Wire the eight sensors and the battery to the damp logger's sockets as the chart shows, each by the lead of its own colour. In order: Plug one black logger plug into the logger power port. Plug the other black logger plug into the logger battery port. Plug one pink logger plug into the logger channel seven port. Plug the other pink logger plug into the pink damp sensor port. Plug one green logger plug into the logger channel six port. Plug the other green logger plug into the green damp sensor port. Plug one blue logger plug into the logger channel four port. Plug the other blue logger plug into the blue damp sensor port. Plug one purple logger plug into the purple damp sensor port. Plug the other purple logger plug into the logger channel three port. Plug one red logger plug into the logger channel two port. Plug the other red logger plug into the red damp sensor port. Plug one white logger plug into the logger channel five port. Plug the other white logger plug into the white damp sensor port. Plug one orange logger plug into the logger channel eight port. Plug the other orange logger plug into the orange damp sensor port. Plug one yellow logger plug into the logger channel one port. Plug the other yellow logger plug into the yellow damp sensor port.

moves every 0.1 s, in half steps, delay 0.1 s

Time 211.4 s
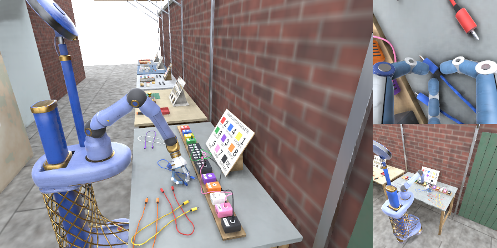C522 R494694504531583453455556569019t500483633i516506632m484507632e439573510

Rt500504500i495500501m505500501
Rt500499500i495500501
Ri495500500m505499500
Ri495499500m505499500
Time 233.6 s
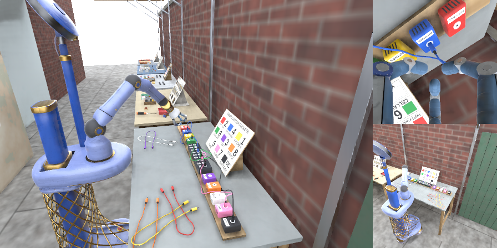C522 R486659649555580524552445565025t500479633i518510633m482510633e418564573

R411462466449478513500
R408474468448478516500
R404482467448478518500
R405494465449476521500
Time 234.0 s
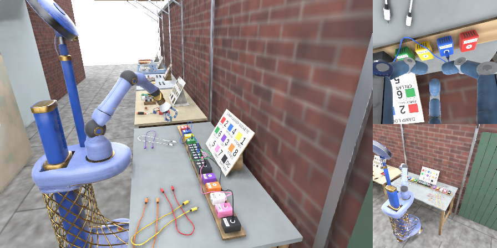C522 R467651641545589501543477587025t500479633i518510633m482510633e414560572

R405504463450476525500
R407516464452476527500
R411528463456476528500e509526526
R415540463457476532500
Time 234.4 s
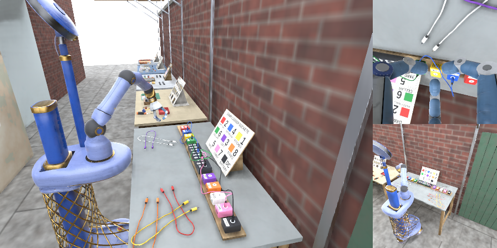C522 R446653633532592476526516595025t500479633i518510633m482510633e413562576

R422552462457478534500
R430564464461480533500
R438572464465480532500
R450576464472484527500
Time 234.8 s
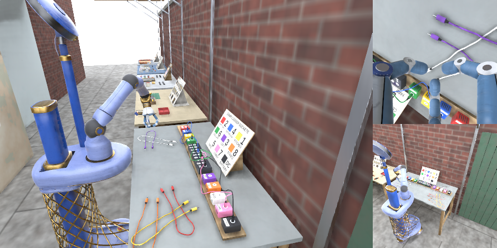C522 R429665624516587453503547588025t500479633i518510633m482510633e416572584

R461576468481490523500
R472564474489494514500
R481550480495498507500
R489534486
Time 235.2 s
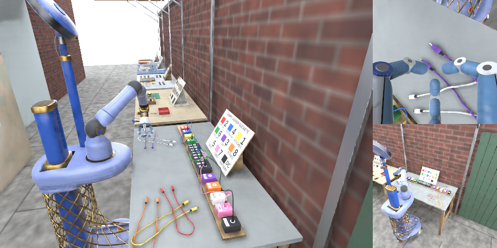C522 R422680617508582443490557581025t500479633i518510633m482510633e419580589

R495520493
hold
hold
hold
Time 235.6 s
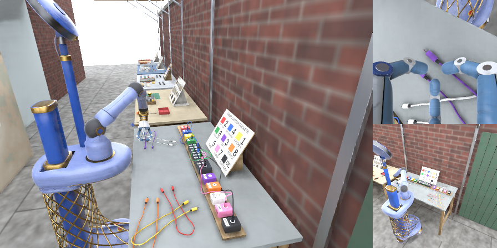C522 R421684616508582443489557581025t500479633i518510633m482510633e419581589

hold
R502510490
R506522481
R509532473
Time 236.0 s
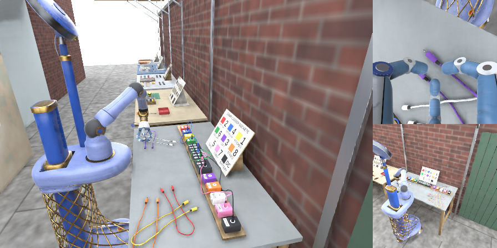C522 R421686614508582443489557581025t500479633i518510633m482510633e420582589

R509538473500502500500
R508534479
R505528487e513514498
R501520494e510514500
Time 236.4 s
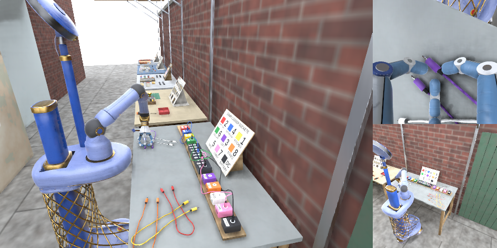C522 R423693610507582443490557581024t500479633i518509632m482509632e423585588

R500514498t500504500i497499500m502500500
R501514496t500506500i496499501m504500501
R501514496
R501514494t500499500i495501501m504501501
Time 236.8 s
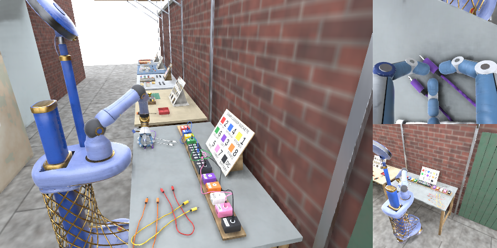C522 R423694610507583444490556582019t500483633i516506632m483506632e423585588

Rt500499500i495501500m505501501
Ri494501500m505501501
Ri495501501
Ri499504501m505501501
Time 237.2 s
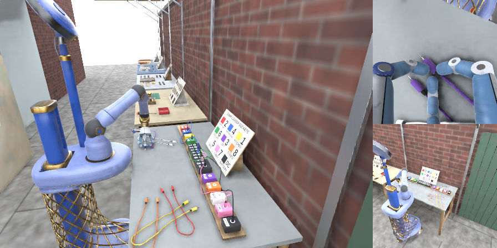C522 R423694610507583444490556582015t500482632i513504632m486504632e423585588

Rm506501500
R501508494
R501502494m506501501
R501492494
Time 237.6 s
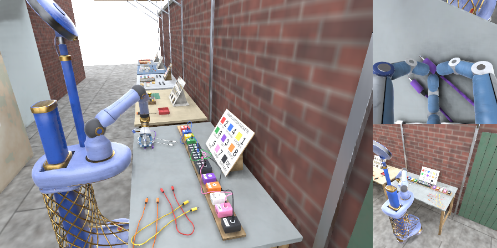C522 R423694610507582444490557582012t500482632i513505632m491503632e423585588

R501478496m501502500
R498460500t500506497i493497495m506497494
R498450500t500511494i486492490m512493489
R500456500t500514492i482490485m516491485
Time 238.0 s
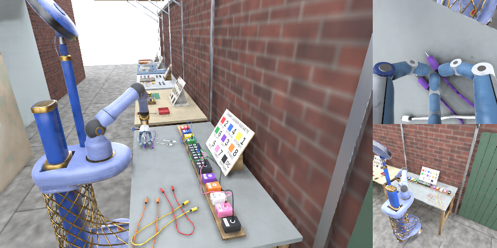C522 R423687609507582443490557582002t500487630i510505631m496500629e422580586

R500468500i485492488m514494489
R500484500
Rt500498503i501501503m499502503
Rt500501503i499499503
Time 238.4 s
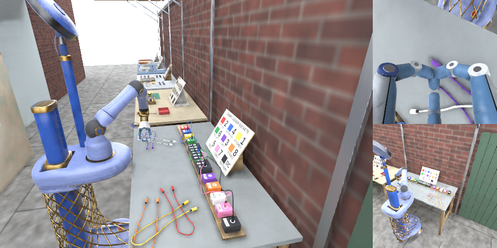C522 R423682609507582443490557581001t500488631i508505631m496501631e421577584

Rm499501503
R500502502t500498501i504502500m492505501
R498506512t500491500i509505499m488507500
R497510524t500491500i509506500m489507500
R496514530
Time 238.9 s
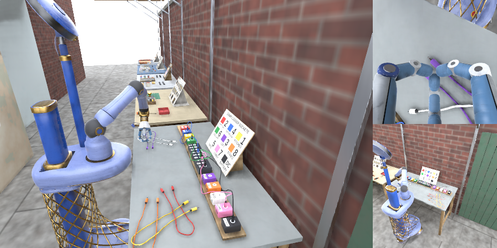C522 R422683611507582443490557581015t500483633i513507632m487507632e421580586

R497514528i503502500
R497508516
Rm499501500
R500500500
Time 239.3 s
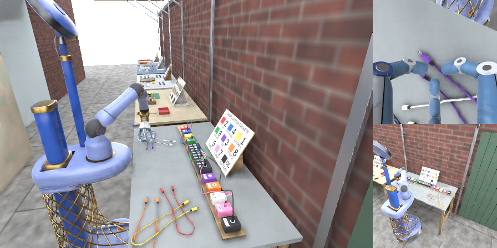C522 R422685616507582443490558581024t500480633i518510632m483510633e420583589

hold
hold
R504506491508500502500
R510514480516502501500
R514522468522504502500
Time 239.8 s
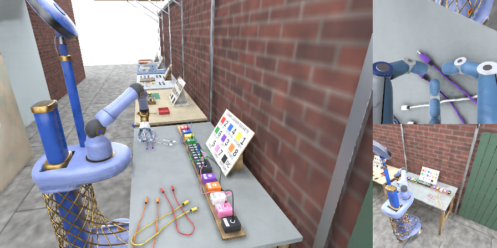C522 R422687615507584446490554583025t500480633i518510632m482510633e422580586

R515526466524504503500
R512524470518502503500
R510520478510502502500
R504516489
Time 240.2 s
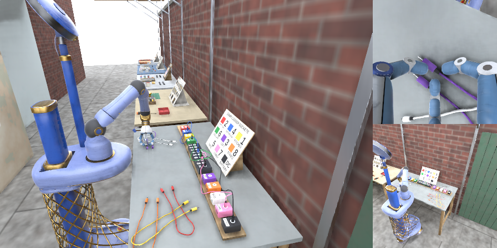C522 R425692608504591458491542590025t500480633i518510632m482510633e426576579

R501514496502500500500e511508498
R500514500
R500516500
R502518500
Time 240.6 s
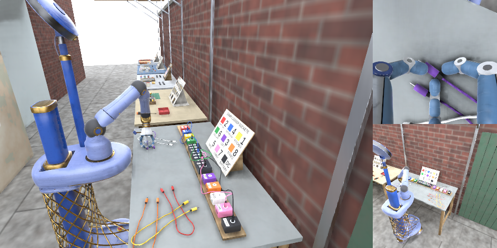C522 R425694608504591460491541591025t500479631i518510632m482510632e427577579

R504520499t500501502i500501501
R508520500
R510520500t500502503i500502502m499502502
R510520500i500503503m497502504
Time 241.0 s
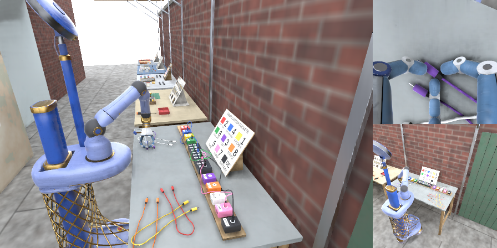C522 R426695608504591460491541591024t500478630i518508631m484509630e427578579

R510520500t500501503i498502502m500501503
Rt500503502i496500501m502499502
R504522499m502499502
Ri496500501m502499502
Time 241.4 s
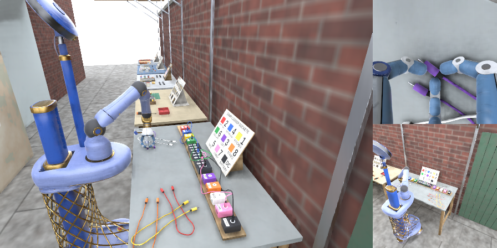C522 R427695608504591460491541591020t500478630i516507631m487508631e427578579

Ri496500502m502499502
Ri499501502m502499502
Rt500498503i501503502m503499502
Rt500500502i497501500m502500500
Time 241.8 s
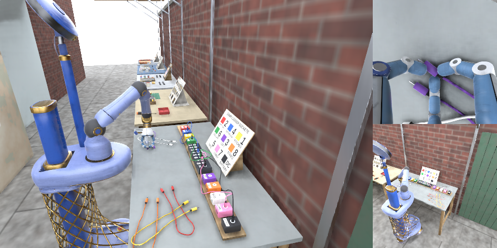C522 R427695608504591460491541591016t500477630i513505631m490505631e427578579

Rt500502501i495500498m503500498
Rt500504501m503500498
Ri495500499
Ri494500498m504499498
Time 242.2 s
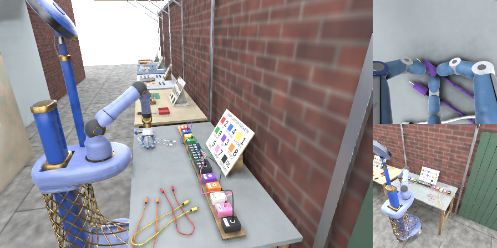C522 R427695608504591460491541591016t500476629i513505630m490504630e427578579

hold
Rt500505501i493499497m505498497
hold
R502514498t500506500i491498496m507498496
R503508496
R503498496t500506501i490497495m508497495
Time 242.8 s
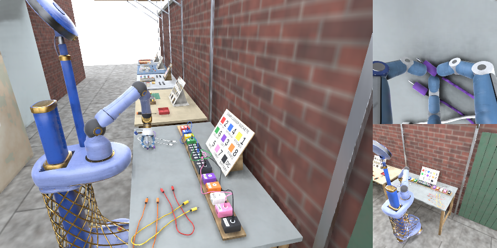C522 R427695608504591460491540591014t500479628i513504631m491504630e427578579

R501484496
R500464498t500504500i489496493m510496493
R500452500
R500456500t500506498i487494491m512495492
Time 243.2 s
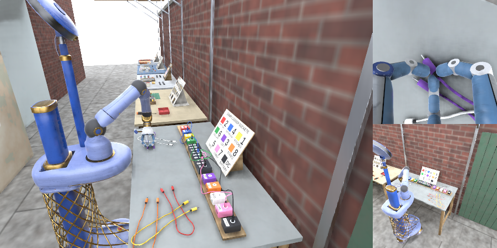C522 R428690608504592460491540591009t500483629i511504631m491503630e426573576

R500470500t500506498i486494491m513495492
R500484500t500506498i485493490m514494491
Rt500507498i484492488m515494490
Rt500507497i482491486m515494489
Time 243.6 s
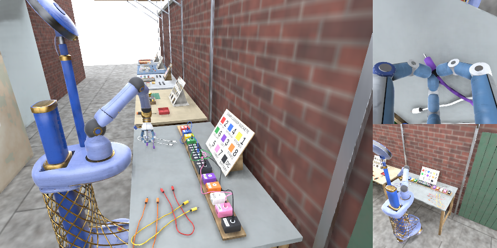C522 R427684608504592460491540591006t500486629i511505633m493501630e425571574

Rt500508497i481491484m516494488
Rt500508497i480490483m517493487
Rt500507497i480491483m517493487
R500498500t500508497i479490482
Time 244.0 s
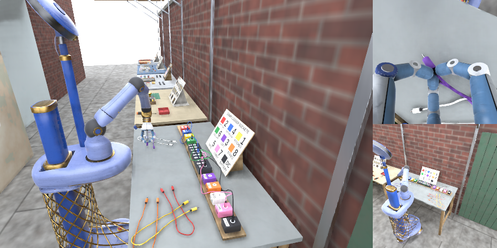C522 R428684608504591460491541591003t500488628i510504634m494500631e425571574

R501486506502502498500
R503468515505504495500m518493485
R505444525510508492500
R505422536512512488500
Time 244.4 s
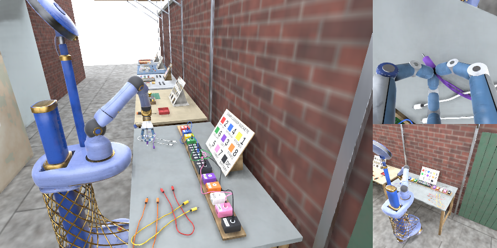C522 R428679610505592462494538592003t500489629i510504635m494501632e422566572

R507398546518516483500
R507382556522518482500e457450469
R509378557521520484500
R510378555521520484500
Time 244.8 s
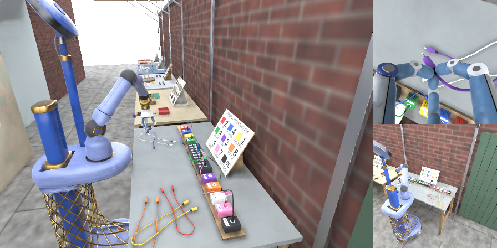C522 R430656621513596475510524597003t500489629i510504635m494501632e413556566

R508376553523520484500
R507372548523520484500
R508370544525520486500
R508372542525518486500
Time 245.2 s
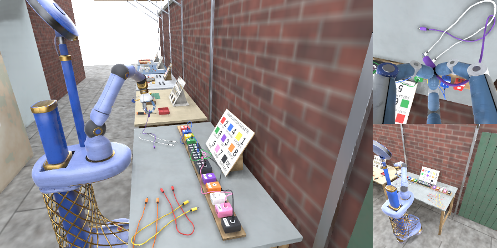C522 R432629633522597489526505596003t500489629i510504635m494501632e403548561

R507372538525518488500
R506368534527520489500
R506368530527520489500
R505366527529518489500
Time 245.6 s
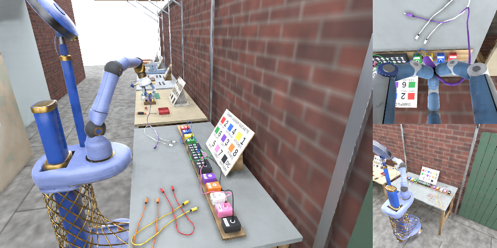C522 R433600641529595505539484590003t500489629i510504635m494501632e397545559

R506368523531518490500
R504372519532518490500
R503374517539518489500
R501376515545516486500
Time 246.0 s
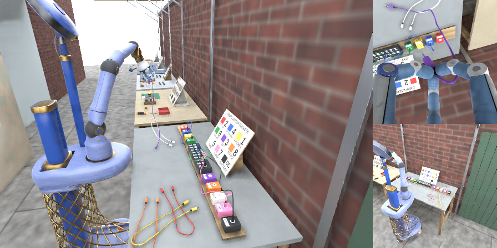C522 R434571647538590522549460578003t500489629i510504635m494501632e393544558

R500376512552514486500
R498380510554514484500
R498378508556512484500
R497378504556508484500t500509495i478489480m519492484
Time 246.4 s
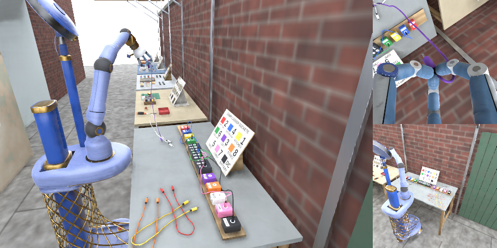C522 R434544650550572548550430551003t500489629i510504635m494501632e385540550

R499374494552506482500
R501380482546506482500
R505396462533504486500
R509420443519502487500
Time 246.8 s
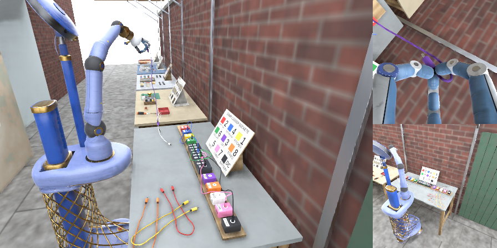C522 R434518648560544567543412520003t500489629i510504635m494501632e378537542

R511444435506500491500
R508468436497500495500
R508486451494500499500
R504494466494502499500
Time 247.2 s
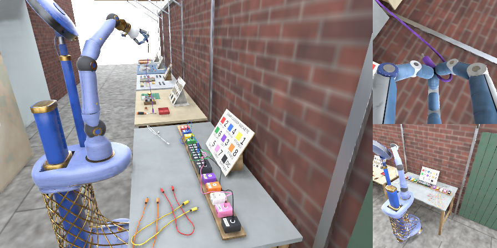C522 R436507634562539568538409517003t500489629i510504635m494501632e372537536

R503498484
hold
hold
hold
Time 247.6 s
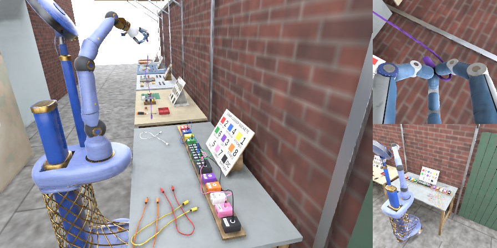C522 R437507631563540567538409519003t500489629i510504635m494501632e372537536

hold
hold
hold
hold
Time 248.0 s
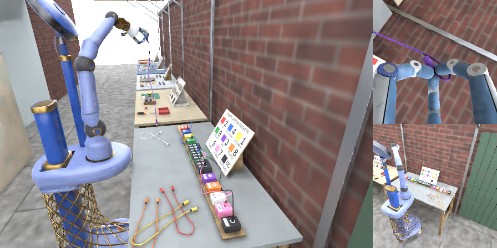C522 R437507631563540567538409519003t500489629i510504635m494501632e372537536

hold
hold
hold
hold
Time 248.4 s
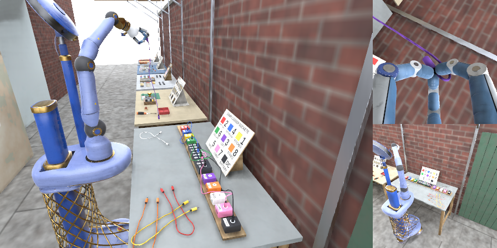C522 R437507631563540567538409519003t500489629i510504635m494501632e372537536

hold
hold
hold
hold
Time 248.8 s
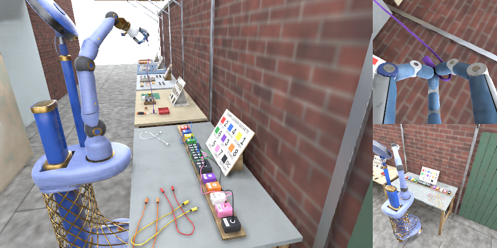C522 R437507631563540567538409519003t500489629i510504635m494501632e372537536

hold
hold
hold
hold
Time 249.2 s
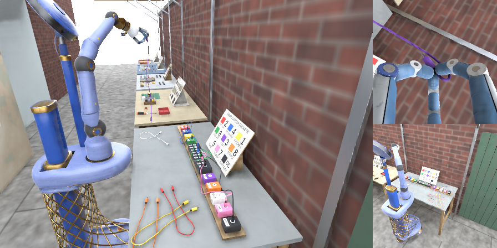C522 R437507631563540567538409519003t500489629i510504635m494501632e372537536

hold
hold
hold
hold
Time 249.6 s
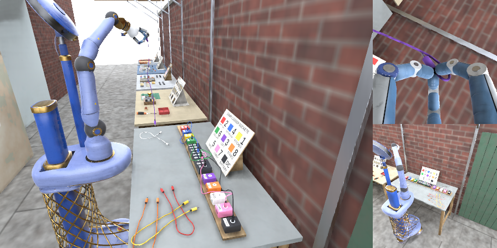C522 R437507631563540567538409519003t500489629i510504635m494501632e372537536

hold
hold
hold
hold
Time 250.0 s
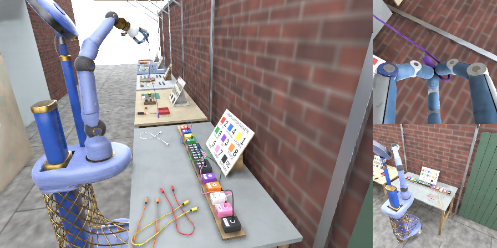C522 R437507631563540567538409519003t500489629i510504635m494501632e372537536

hold
hold
hold
hold
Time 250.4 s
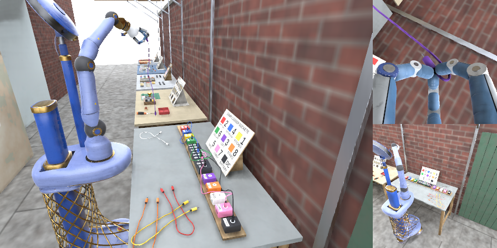C522 R437507631563540567538409519003t500489629i510504635m494501632e372537536

hold
hold
hold
hold
